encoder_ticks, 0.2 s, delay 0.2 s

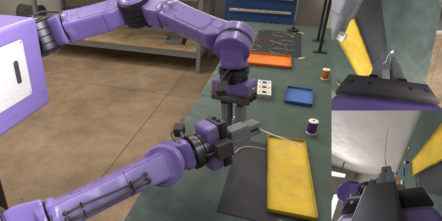R joints 51 11 126 75 12 4 -71, 699 90 1004, 71 69 13, 24 -6 -97, 4. L joints 110 24 64 62 85 94 -104, 649 181 948, 9 -2 -100, -94 31 -9, 23. Torso joints 685. Camera 731 -574 1381, -29 84 -47, 95 32 0
2632,2178,3484,2898,2189,2097,1240,4,3296,2323,2774,2752,3010,3114,864,23,685

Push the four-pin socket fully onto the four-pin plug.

2633,2178,3484,2898,2189,2096,1240,0,3247,2303,2746,2702,3025,3124,431,23,685
